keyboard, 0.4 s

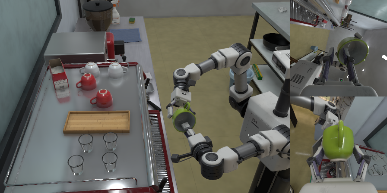R 144 744 846, -8 25 -96, -91 -42 -3, 82. L 165 765 808, -23 19 95, -28 -95 12, 26. Camera 2321, 0 60 80, 100 -1 0

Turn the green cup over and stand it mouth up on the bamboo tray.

R> s1 x10 L> f1 w1 x26
